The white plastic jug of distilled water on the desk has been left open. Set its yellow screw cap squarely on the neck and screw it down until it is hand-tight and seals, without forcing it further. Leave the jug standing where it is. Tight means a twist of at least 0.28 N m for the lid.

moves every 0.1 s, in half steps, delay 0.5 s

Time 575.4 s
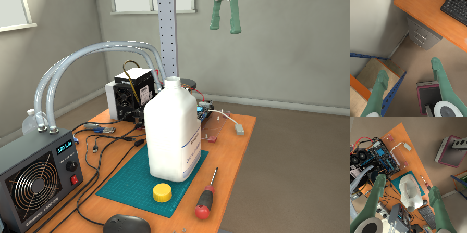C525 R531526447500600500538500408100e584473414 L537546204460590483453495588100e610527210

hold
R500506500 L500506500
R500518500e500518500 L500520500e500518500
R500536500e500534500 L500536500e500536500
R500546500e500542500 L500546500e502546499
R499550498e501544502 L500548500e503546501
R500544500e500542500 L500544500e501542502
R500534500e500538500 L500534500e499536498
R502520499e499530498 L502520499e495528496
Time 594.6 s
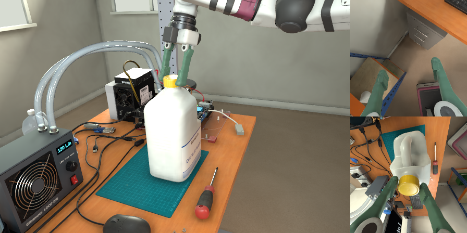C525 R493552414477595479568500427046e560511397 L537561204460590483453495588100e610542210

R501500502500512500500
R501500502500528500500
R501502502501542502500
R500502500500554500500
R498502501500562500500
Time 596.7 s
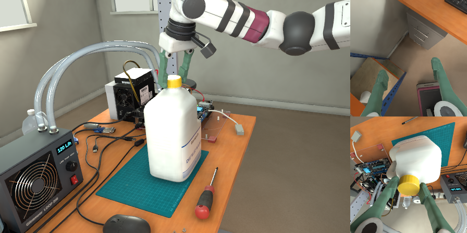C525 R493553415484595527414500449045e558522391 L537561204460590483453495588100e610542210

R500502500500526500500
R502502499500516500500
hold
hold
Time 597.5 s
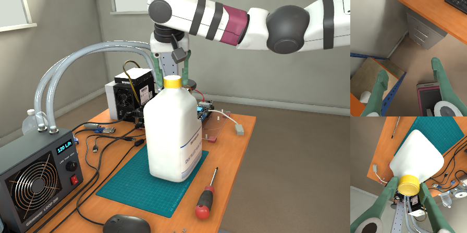C525 R494553415501595532400500501045e549518379 L537561204460590483453495588100e610542210

R500496500500502500540
R500490500500500500540
R500472500502500506500
R500454500503500512500
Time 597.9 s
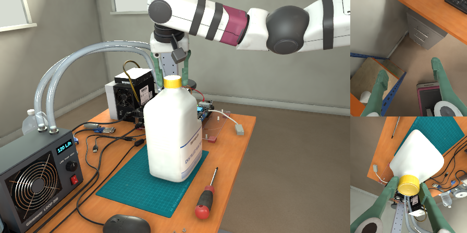C525 R494553415501595532400500501046e549518379 L537561204460590483453495588100e610542210

R501438502506498520500
R502430499508498526500
R506432494509498528500
R509440492509496528500
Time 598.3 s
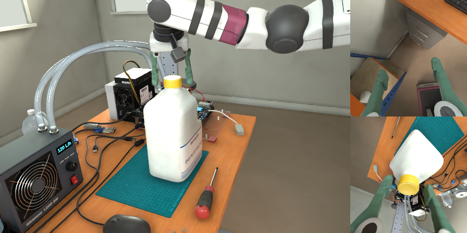C525 R493551415500595532400500501082e550517380 L537561204460590483453495588100e610542210

R511450488510496529500
R514458486508496531500
R516468484509494528500
R518476483508492526500
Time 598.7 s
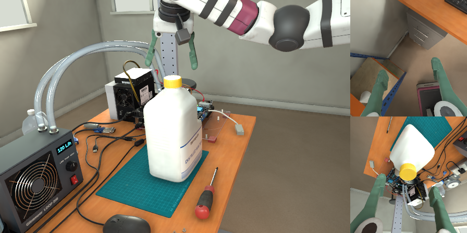C525 R493537415484592537401483500100e556518391 L537561204460590483453495588100e610542210

R513486484507492522500
R510494486507494517500
R502498492
R498500497499498503500
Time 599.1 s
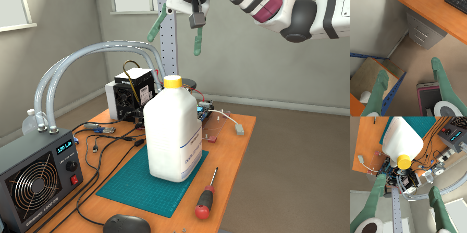C525 R496527412464582543408462495100e569513405 L537561204460590484453495588100e610542210

R497500499
hold
hold
hold
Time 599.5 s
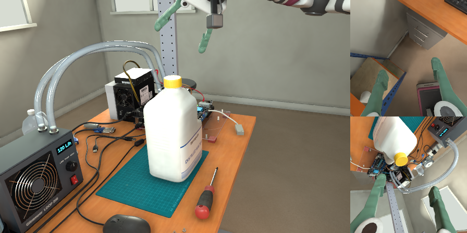C525 R499524409450573547415449488100e579501413 L537560204460590484453495588100e610542210

hold
hold
R500500500
R500500500
